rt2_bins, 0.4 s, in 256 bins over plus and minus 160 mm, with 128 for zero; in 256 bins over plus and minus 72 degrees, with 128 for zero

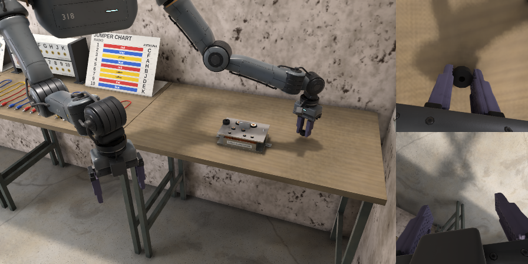R 565 -81 219, 0 0 -100, 0 -100 0, 94. L 376 684 49, 0 0 -100, -96 -27 0, 28. Base. Camera 1197 -158 775, -76 35 -55, 43 90 -3

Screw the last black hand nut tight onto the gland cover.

0 128 128 128 128 128 128 0 102 68 159 129 129 165 255 128 128 128
